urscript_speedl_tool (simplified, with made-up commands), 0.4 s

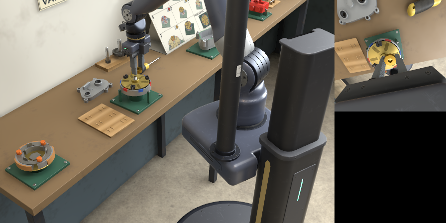R -118 770 1352, 0 100 0, 56 0 83, 30. Base. Camera 894, -1 58 81, 100 1 0

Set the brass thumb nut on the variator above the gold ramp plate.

speedl(in_tool([-0.006, -0.046, -0.001, -0.01, 0.00, -0.06]), a=5)
rq_move(254)
set_base([0.000, 0.000, 0.000])
